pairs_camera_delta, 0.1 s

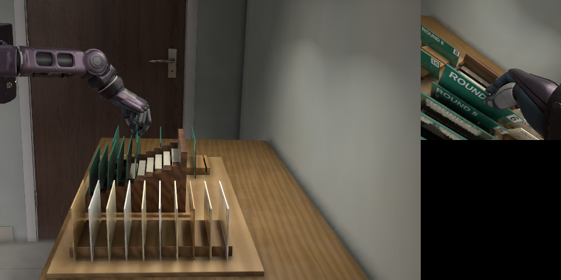R -185 -24 1280, 0 92 40, 100 -3 8, 0, tips 12 34 105, 21 44 106, 5 46 105, -9 36 47, -18 35 43. Base. Camera 521, 4 -96 -26

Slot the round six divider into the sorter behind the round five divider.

position x=+0 y=+6 z=+0 rotation rx=-0.5 ry=+1.4 rz=+0.4 thumb thumb_x=+2 thumb_y=+12 thumb_z=-4 index index_x=-2 index_y=-8 index_z=-3 middle middle_x=+0 middle_y=-5 middle_z=-3 ring ring_x=+0 ring_y=+0 ring_z=+0 little little_x=+0 little_y=+0 little_z=+0 | base forward=+0 left=+0 turn_left=+0.0
